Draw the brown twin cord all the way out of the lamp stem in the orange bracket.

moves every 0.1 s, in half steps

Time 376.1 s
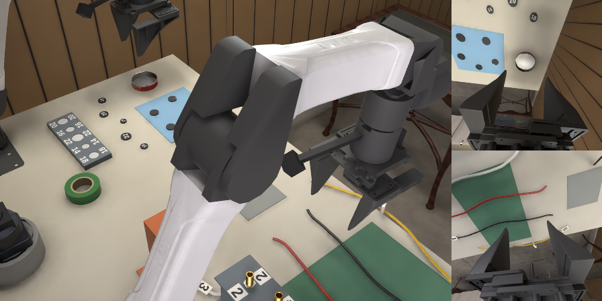C542 R538640367497600499439500580075 L448640485498600498439500580075

R500500500500500500470
R492492500502498498500
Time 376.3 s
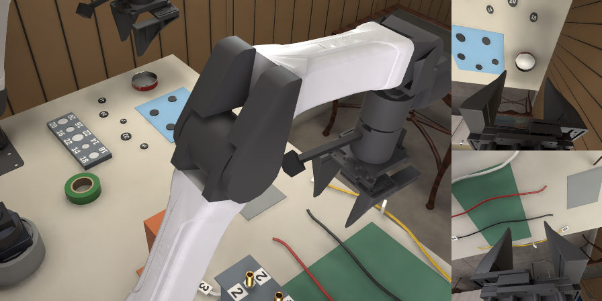C542 R538640367498600499439500579053 L448640485498600498439500580075

R478476501506494494500
R462456499510490488500
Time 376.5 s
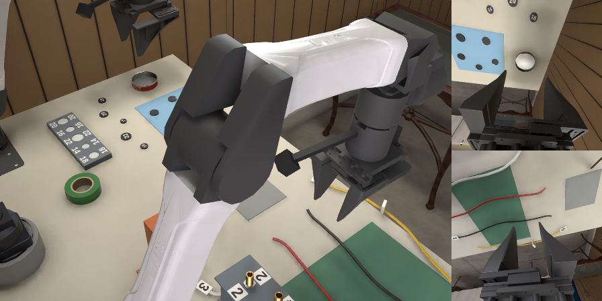C542 R536637367500600501438499578045 L448640485498600498439500580075

R448436504515486483500
R434426505517482481500
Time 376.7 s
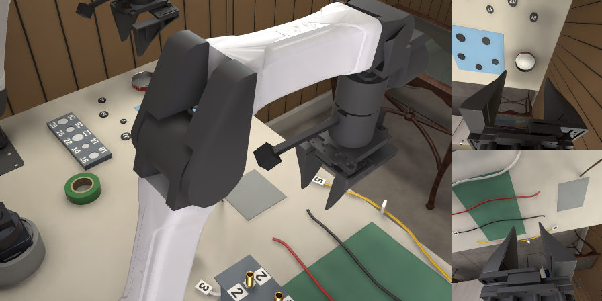C542 R530631368506600506434499575045 L448640485498600498439500580075

R422428505519480481500
R412442505517478483500
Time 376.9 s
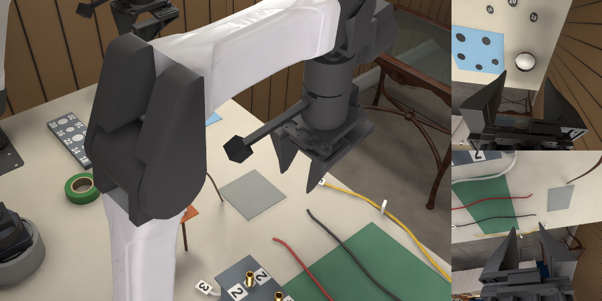C542 R522624368512598513429499570045 L448640485498600498439500580075

R402456504514478487500
R396474504510478492500
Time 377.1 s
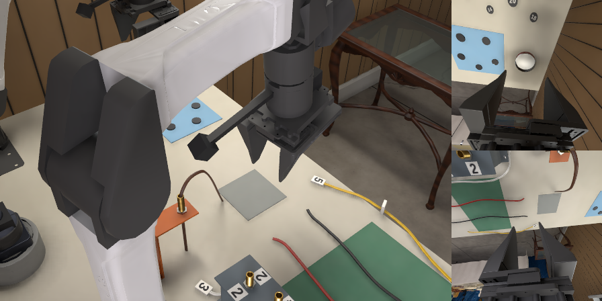C542 R512620369514597518423499564045 L448640485498600498439500580075

R394490504510478494500
R396500502508478494500
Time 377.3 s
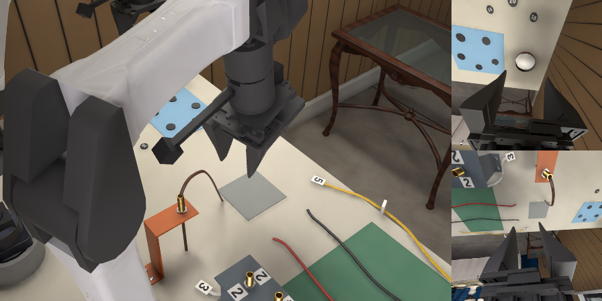C542 R501619370514596522418499558045 L448640485498600498439500580075

R400502500506478494500
R416500499506482496500
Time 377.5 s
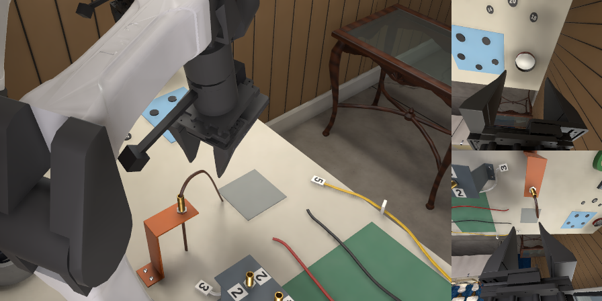C542 R491619371514596525414499551045 L448640485498600498439500580075

R440500498504488496500
R464500499
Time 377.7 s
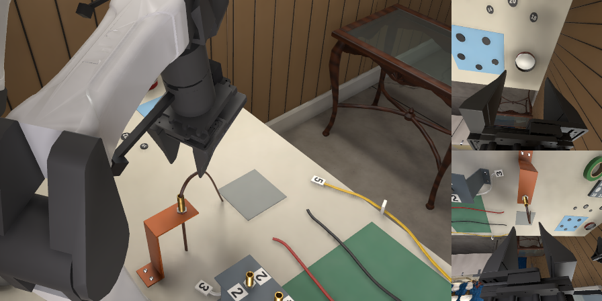C542 R486619371514595526412500548045 L448640485498600498439500580075

R484502501502496498500
hold
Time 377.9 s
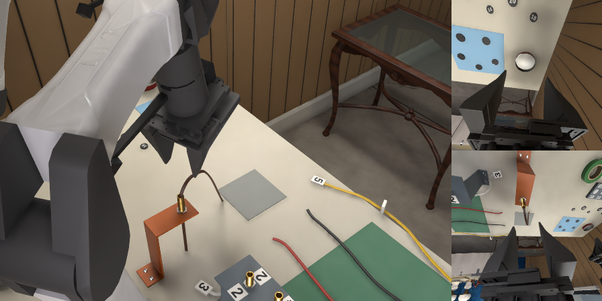C542 R485620371514595527412500547045 L448640485498600498439500580075

hold
R500502500
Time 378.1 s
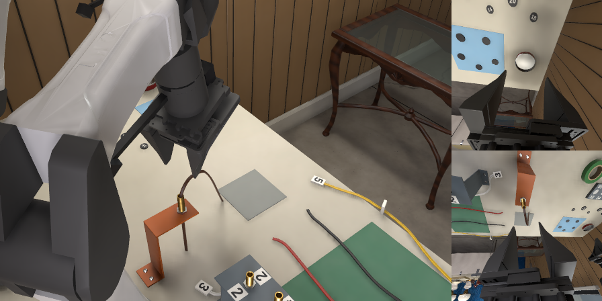C542 R485620371514595527412500547045 L448640485498600498439500580075

R504514508
R511530516
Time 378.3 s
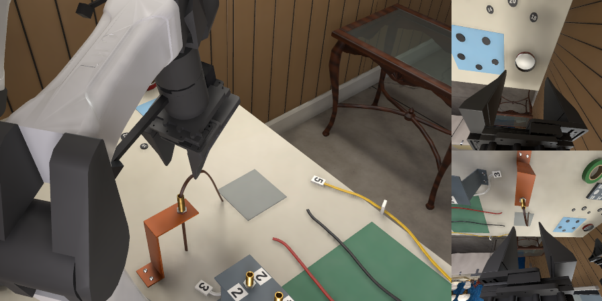C542 R486621372514595527412500547045 L448640485498600498439500580075

R513542522
R513548522
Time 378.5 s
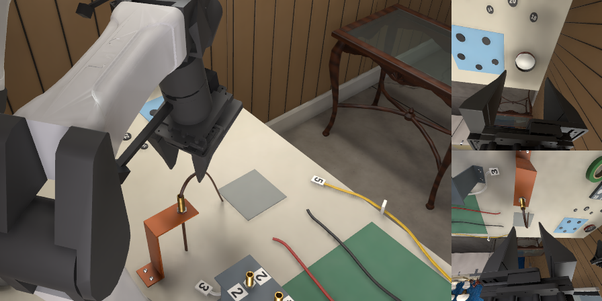C542 R487626374515595528412500547045 L448640485498600498439500580075

R511544520
R507538514
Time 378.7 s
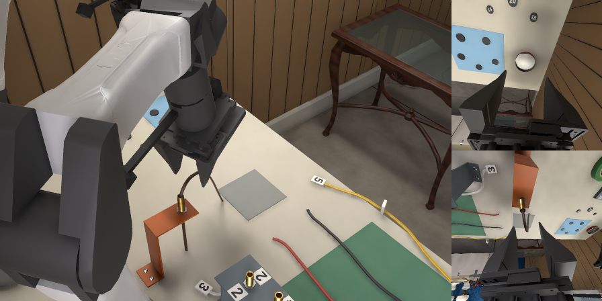C542 R488629376515595528412500547045 L448640485498600498439500580075

R504524508
hold
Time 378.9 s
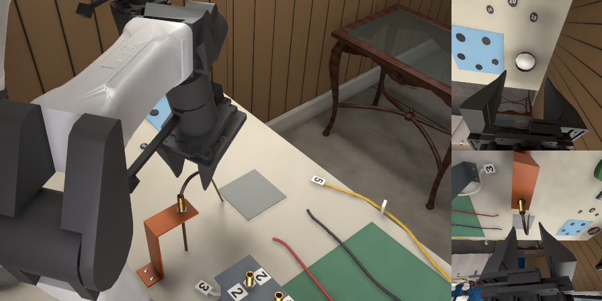C542 R488631376515595527412500547045 L448640485498600498439500580075

R500504502
hold
R502504500500500502460
R502504500500500502460
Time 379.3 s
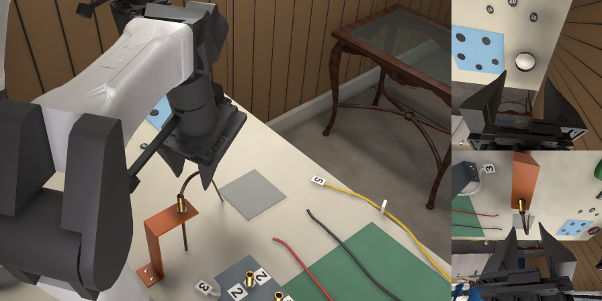C542 R488631376515595528412500547045 L448640485498600498439500580075

R500504502498500500460
R500502502498500500477
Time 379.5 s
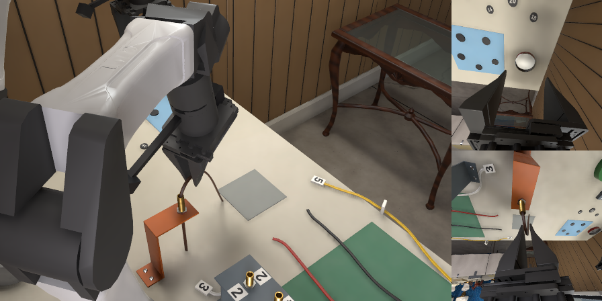C542 R488632376515595527412500547004 L448640485498600498439500580075

hold
hold
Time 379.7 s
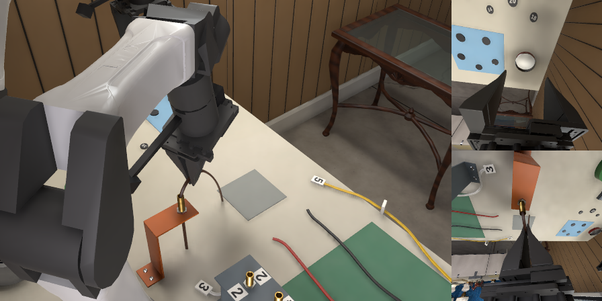C542 R488632376514595527412500547003 L448640485498600498439500580075

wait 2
R500480502506500498500
R500460500510500496500
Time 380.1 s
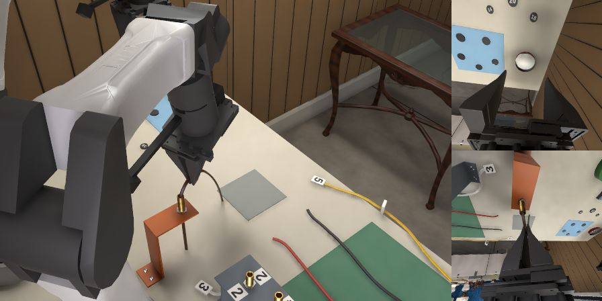C542 R488631376515595528412500547003 L448640485498600498439500580075

R502442500514500493500
R502436500516500491500
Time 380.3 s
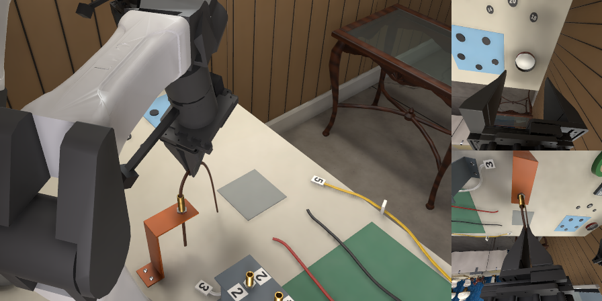C542 R488626376517593532412500547003 L448640485498600498439500580075

R502432502516500491500
R500430500516500491500
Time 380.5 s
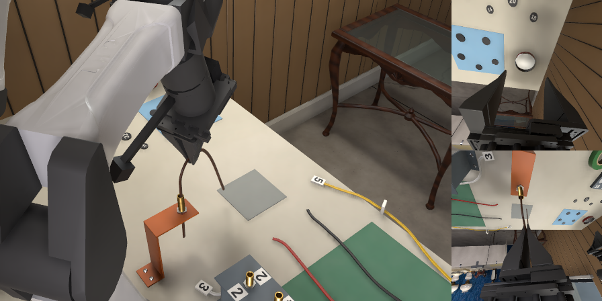C542 R489619376520591536412500547003 L448640485498600498439500580075

R502430500518500491500
R502428500518500491500
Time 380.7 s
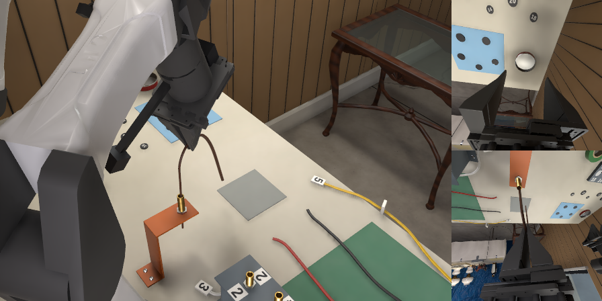C542 R489613377522588541412500547003 L448640485498600498439500580075

R502426502518500491500
R500426502516500491500
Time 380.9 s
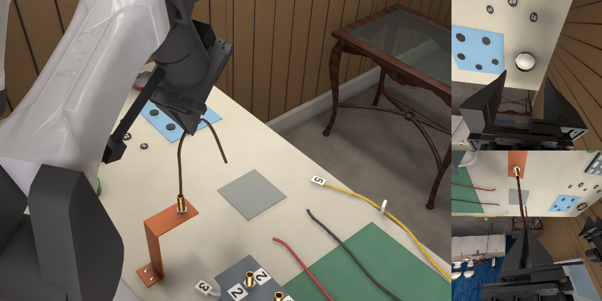C542 R489606377525585546412500547003 L448640485498600498439500580075

R500428502516502493500
R500432502516500493500
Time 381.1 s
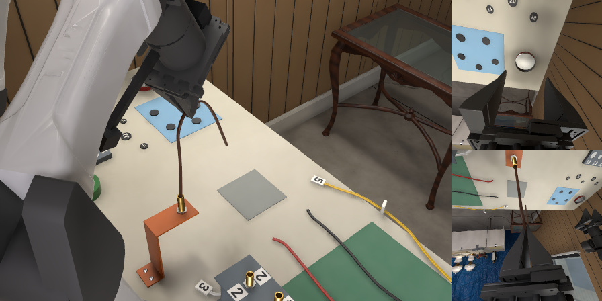C542 R489599377527582551412500547003 L448640485498600498439500580075

R500442502514500493500
R498454500510500494500
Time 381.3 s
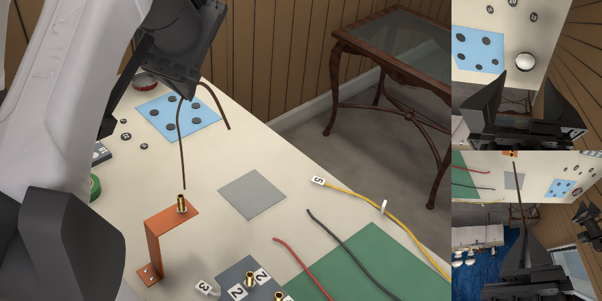C542 R489593377529578555412500547003 L448640485498600498439500580075

R500474498
R500490498
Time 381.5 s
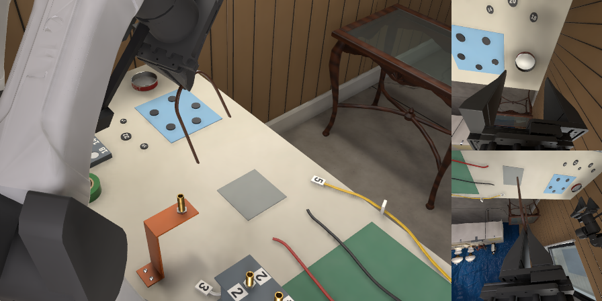C542 R489590377530577557412500547003 L448640485498600498439500580075

hold
hold
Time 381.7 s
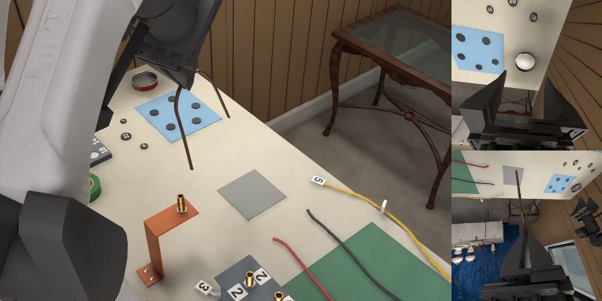C542 R489589377530577557412500547003 L448640485498600498439500580075

hold
hold
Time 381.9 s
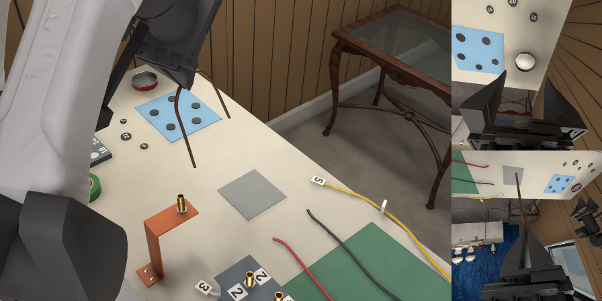C542 R489589377530577557412500547003 L448640485498600498439500580075

hold
hold
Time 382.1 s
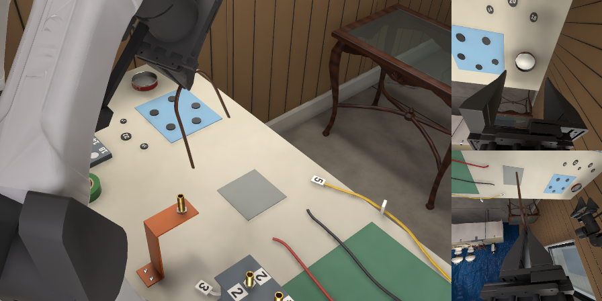C542 R489589377530577557412500547003 L448640485498600498439500580075

R503506518500506506500
R505514538500510512500
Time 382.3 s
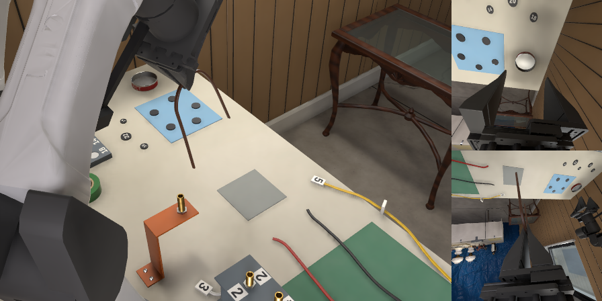C542 R489590378530577556412499548003 L448640485498600498439500580075

R509522566501516520500
R511528584503520526500
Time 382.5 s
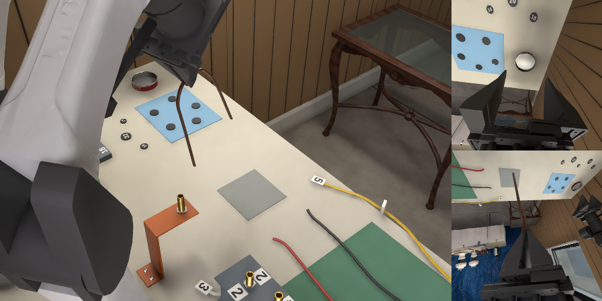C542 R490592384527579554415494552003 L448640485498600498439500580075

R514534596503524530500
R512542596503524532500
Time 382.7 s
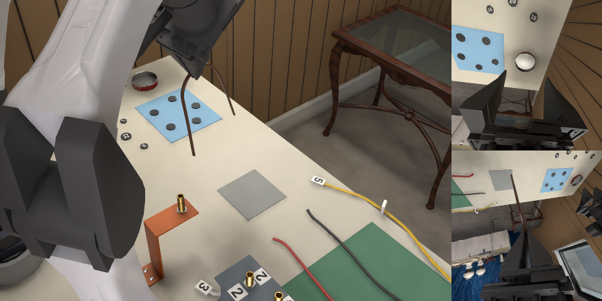C542 R491596393523581553421484559003 L448640485498600498439500580075

R511554590505520530500
R509566584507518528500
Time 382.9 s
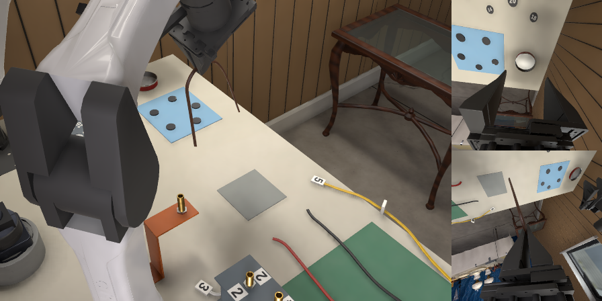C542 R492601402519583553427475564003 L448640485498600498439500580075

R509574578505516528500
R509580574505514526500
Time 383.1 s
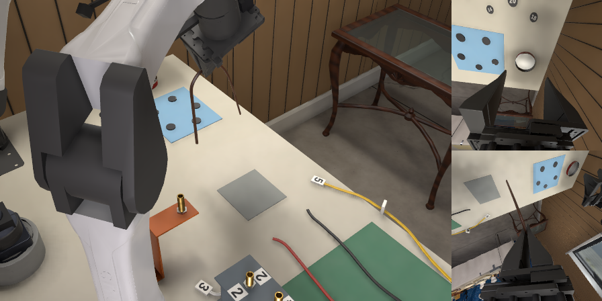C542 R493607410514583555433467567003 L448640485498600498439500580075

R513586568505514526500
R514586553503512524500
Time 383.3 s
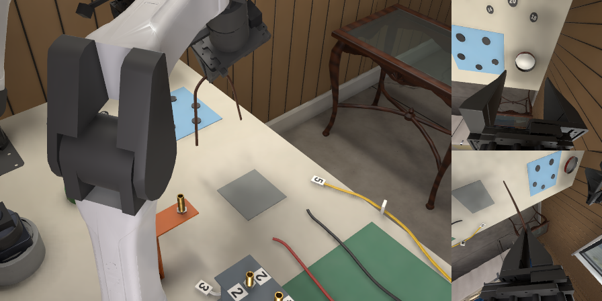C542 R495616417510582556439460569003 L448640485498600498439500580075

R519584523499508520500
R524582493497502514500
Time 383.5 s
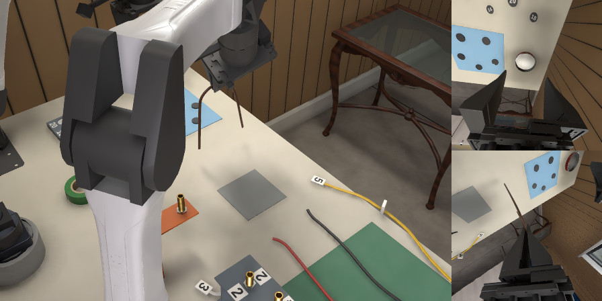C542 R496624420506583556444456570003 L448640485498600498439500580075

R531578471494498512500
R535574461492496510500
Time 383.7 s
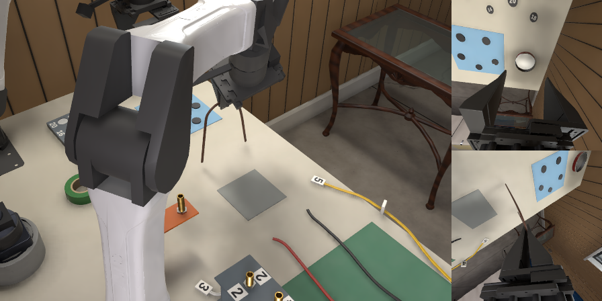C542 R499631417502584555446455571003 L448640485498600498439500579075

R538568454490494508500
R538568452488494508500
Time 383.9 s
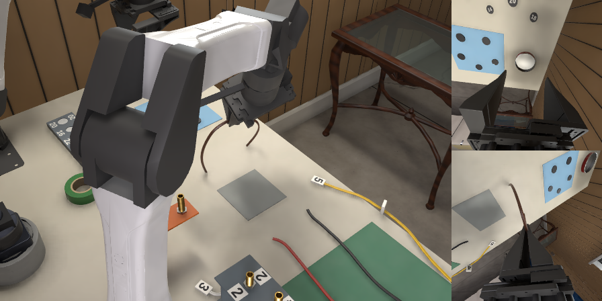C542 R503637413499585553446455571003 L448640485498600498439500580075

R536570449484492511500
R532570447484492511500
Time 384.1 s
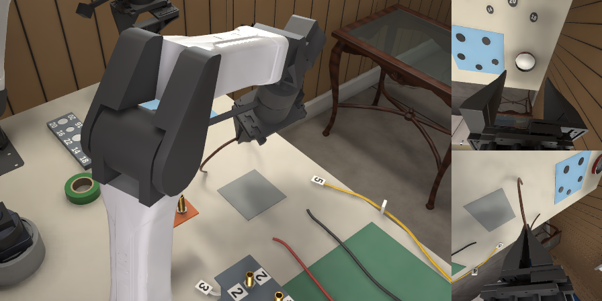C542 R507644408495587549446457572003 L448640485498600498439500580075

R528566453484492509500
R523562461486494509500
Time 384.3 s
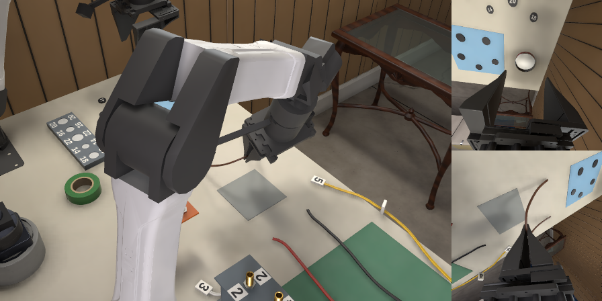C542 R509650403491589544445459573003 L448640485498600498439500580075

R519558473488494508500
R515554479488496506500
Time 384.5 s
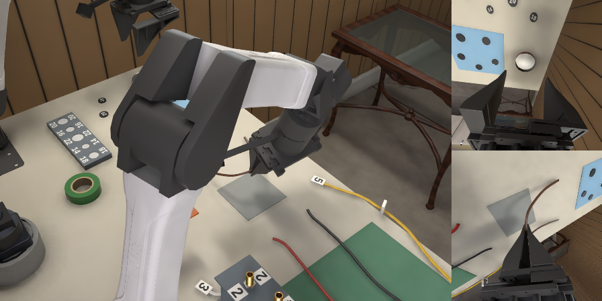C542 R511655400488591541444460573003 L448640485498600498439500580075

R511550484490496506500
R510540488492496504500
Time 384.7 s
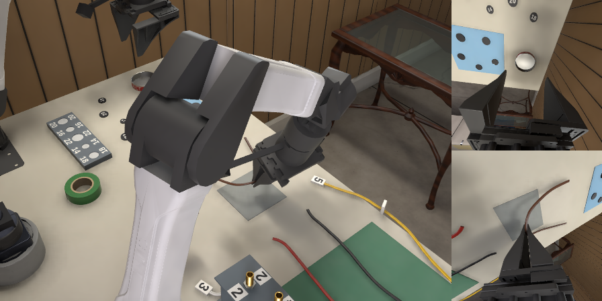C542 R512660399486592537444462574003 L448640485498600498439500580075

R508526492
hold
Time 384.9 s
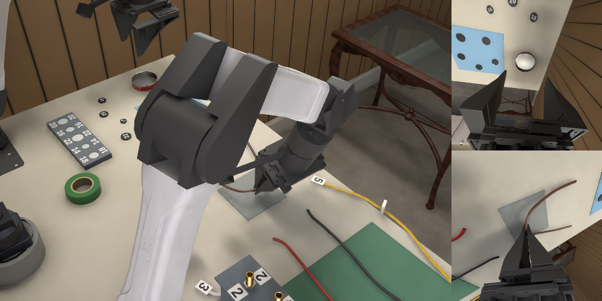C542 R513663398485592535444463574003 L448640485498600498439500580075

R504504500
hold
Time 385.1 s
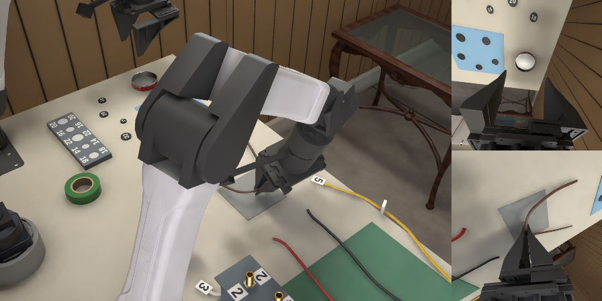C542 R513663398485592535444462574003 L448640485498600498439500580075

R504504500500500500522
hold
